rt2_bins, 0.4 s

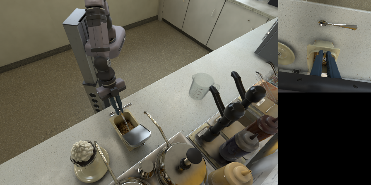R 247 -425 114, 26 -25 -93, 71 71 1, 12. Camera 402 -811 806, -9 60 -79, 98 17 3

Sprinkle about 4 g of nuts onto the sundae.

0 122 134 129 118 118 128 255
